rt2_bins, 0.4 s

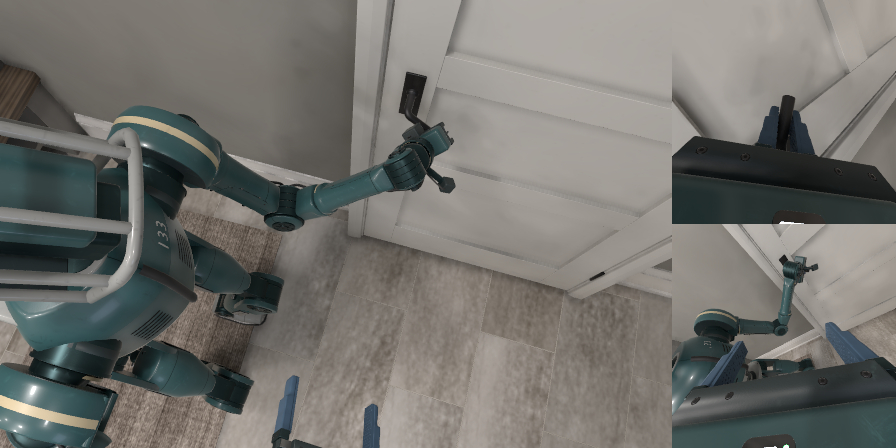R 437 -96 1224, -17 89 -43, 91 -3 -42, 110. L 487 486 961, 19 78 -60, -67 -35 -66, 16. Camera 451 -103 1971, -10 31 -94, 96 28 -1

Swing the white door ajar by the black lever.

0 128 128 128 128 128 128 0 130 104 128 134 129 127 255
